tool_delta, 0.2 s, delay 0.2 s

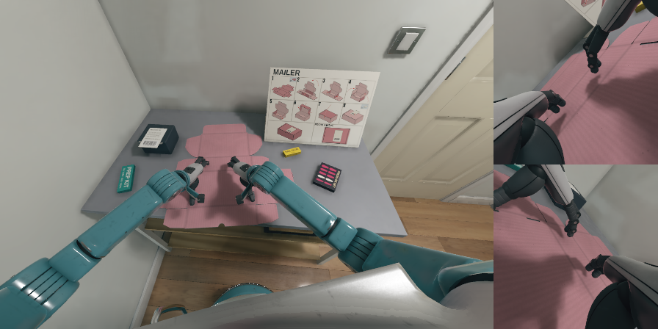R -22 575 370, -6 99 10, -51 -12 86, 96, tips 17 -37 106, 21 130 107, 4 130 108. L -174 575 365, 1 99 12, -16 12 -98, 96, tips 13 37 106, 21 -130 107, 4 -131 109. Base. Camera 581, 0 78 62, 100 0 0

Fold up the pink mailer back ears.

R486496504499500500500t498501502i500500500m500500500 L519517503500500500500t503500501i500500501m500500500 B500500500
